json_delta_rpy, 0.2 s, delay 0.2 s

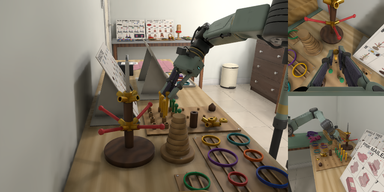R 585 -321 140, 68 -3 -73, 6 -99 11, 14. Base. Camera 1105 224 399, -57 -75 -34, -80 60 0

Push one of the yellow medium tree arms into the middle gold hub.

{"arm": {"position": {"x": 12.9, "y": 14.1, "z": 7.0}, "rotation": {"roll": -6.1, "pitch": 2.1, "yaw": 5.1}, "grip": 0.00}}
